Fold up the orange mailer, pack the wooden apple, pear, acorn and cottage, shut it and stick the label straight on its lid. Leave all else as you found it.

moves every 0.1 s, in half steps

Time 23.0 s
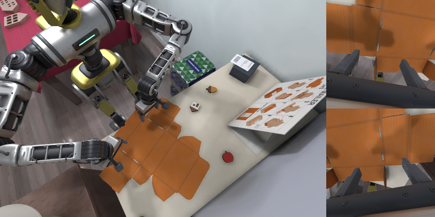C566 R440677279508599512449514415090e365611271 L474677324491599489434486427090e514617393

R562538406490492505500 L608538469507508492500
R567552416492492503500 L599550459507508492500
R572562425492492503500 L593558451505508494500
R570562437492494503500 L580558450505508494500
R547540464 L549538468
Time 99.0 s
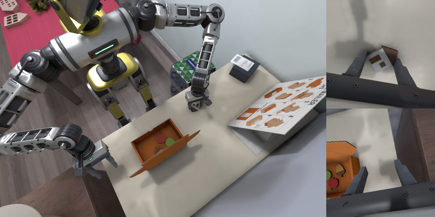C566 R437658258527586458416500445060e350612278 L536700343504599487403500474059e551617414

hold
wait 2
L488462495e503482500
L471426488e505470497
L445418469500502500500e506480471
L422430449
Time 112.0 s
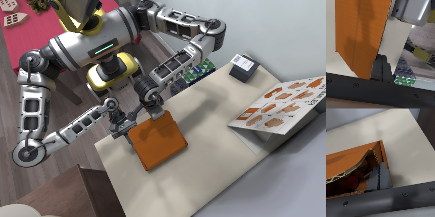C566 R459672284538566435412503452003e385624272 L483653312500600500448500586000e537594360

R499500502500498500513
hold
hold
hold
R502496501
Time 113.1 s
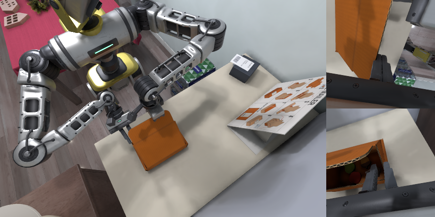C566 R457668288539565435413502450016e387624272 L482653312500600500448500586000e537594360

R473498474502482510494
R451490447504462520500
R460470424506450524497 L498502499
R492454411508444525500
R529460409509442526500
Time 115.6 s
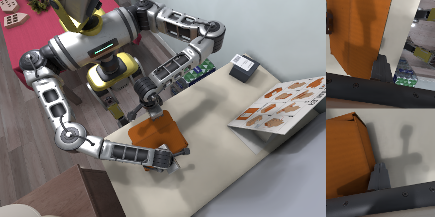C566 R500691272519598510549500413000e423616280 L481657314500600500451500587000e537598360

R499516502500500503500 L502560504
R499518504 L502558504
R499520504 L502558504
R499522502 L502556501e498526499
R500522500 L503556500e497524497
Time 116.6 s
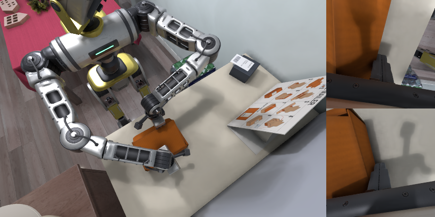C566 R500695271517598511549501413000e424619281 L483681312500600501451500587000e536609358

R501516498492500493500 L500492466
R504522495485502490500 L484492473
R505524491479504487500 L473488474
R508526488475504483500 L468488475497500500500
R508526488475502483500 L470490477487500494500
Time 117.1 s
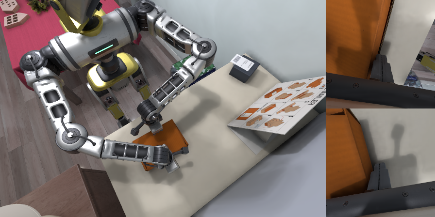C566 R501696270522598502548491413000e422617280 L480679306500600500450500587000e531609353

R508524491479502485500 L474494478476500488500
R505522494484502488500 L483496483468500483500
R505520497486502488500 L490496487465500483500
R504520498 L496494489474500488500
L498494490
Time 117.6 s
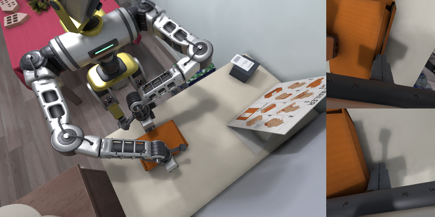C566 R502696268529595489546476414000e420616278 L475679304513597478452526584000e528607350

hold
hold
L496484507502500504500
L496474520508500507500
L504474517519500511500
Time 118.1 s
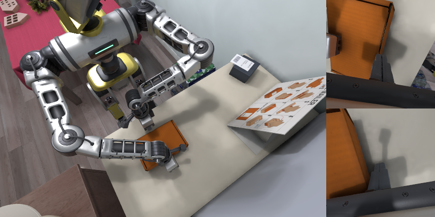C566 R502697268529595489546476414000e420616279 L474676306512597480452524584000e529605351

L511476499528500516500
R500512503498502499500 L522486477528500516500
R499510504503500500500 L529502464521502513500e497506497
R499504504506500502500 L522520471512502508500e494512495
R499492502509500505500 L510534488504500501500e494514495
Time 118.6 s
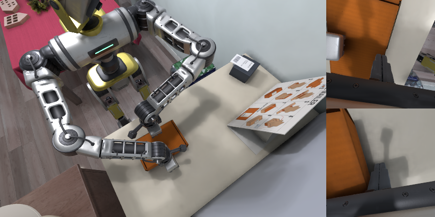C566 R502698268528595491546478414000e421617279 L479674301500600499451501587000e530606351

R501470498510500503500 L501542498
R505452494510498503500e504476498 L500540500
R502448494510498506500 L500532500
R503454497510498506500 L501524498
R501474498507500504500
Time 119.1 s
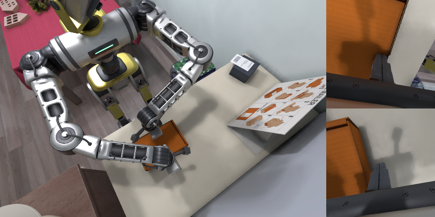C566 R502688268523597501548489413000e422613279 L479683301500600500451500587000e529610350

R501492498
hold
hold
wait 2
R501502496
hold
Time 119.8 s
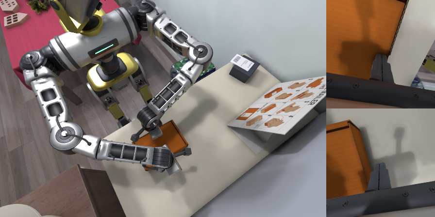C566 R502686268522597503548491413000e422612279 L479683301500600500451500587000e529610350

hold
hold
R505454491 L512476510
R509412484 L527446526
R508428488 L552442553496498499500
L574462574494496495500
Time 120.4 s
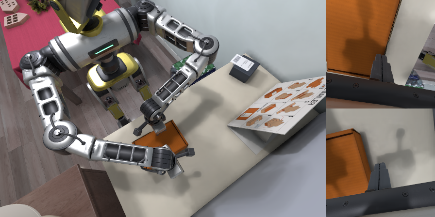C566 R504674265523597503548491413000e422607278 L483676305501600499451501587000e535606357

L586482584492496493500e565476599
L586492587491496492500e561480610
L587496588489494491500e553486622
R500500500 L587498588488494490500
L586498587488494490500
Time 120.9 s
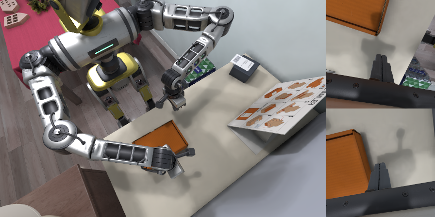C566 R504674265522597503548492413000e422607279 L509672330509599489447514584000e551601389

L587498586486492488534
L589498587486492488500
L587498588486492488500
L586496587486492488500
L587498588488492487500
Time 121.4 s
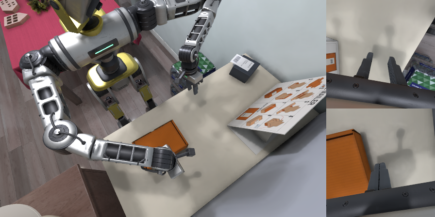C566 R504674265522597503548492413000e422607279 L530671351519596478444529578034e548604432

L587498588486492488500
L589496587486492488500e402518635
L589496587485492487500
L589498587485492487500
L586498590486492488500e406502569
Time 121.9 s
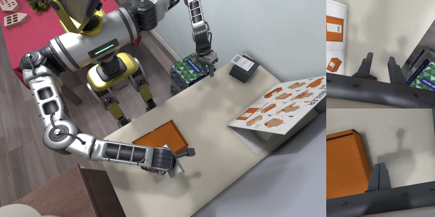C566 R504674265522597503548492413000e422607279 L556670377532588466443547567034e522607465

L587496588486492488500e419502551
L587496586486492488500e436502535
L586498587488494490500e451502524
L587496588488494490500e467500514
L589496587488494490500e479504509
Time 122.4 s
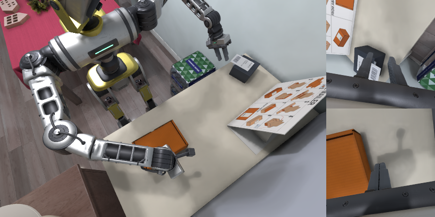C566 R504673265522597503548492413000e422607279 L579669401543580457444560557034e506608474

L587496586491494489500e489516504
L581496580492496491500e498524499
L549498550494498495500
L517500517
hold
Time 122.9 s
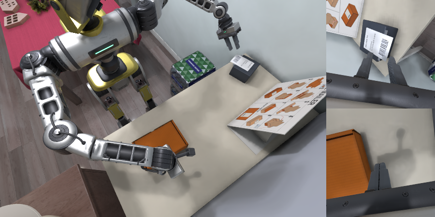C566 R504674265522597503548492413000e422607279 L595668417549574453446567550034e505612474

hold
hold
hold
hold
R500498503
hold
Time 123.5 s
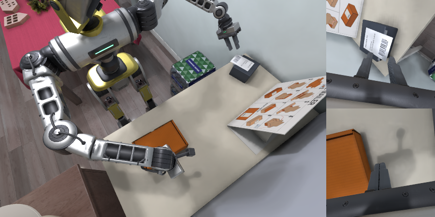C566 R504674265522597503548492413000e422607279 L595668416549574454446567551034e505612474

hold
hold
L516536487
L531570474
L535566469
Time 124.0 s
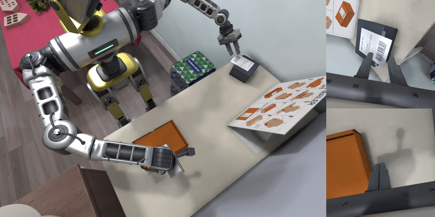C566 R504673266522597503548492413000e422607279 L599678413549574454446567551034e511613471

L528540477
L513512488
L505494494
L503486497
L503486497
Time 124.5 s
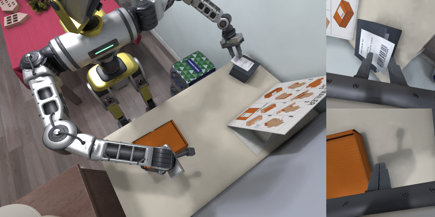C566 R504673266522597503548492413000e422607279 L602679410549574454446567551034e516613468

L501490498
L500494500500500500493
L499496502
L499496502500500500493
L501502498
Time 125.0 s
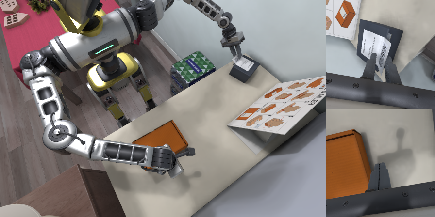C566 R504673266522597503548492413000e422607279 L602678410549574454446567551020e516613469

L503506497
hold
hold
L500500500500500500480
hold
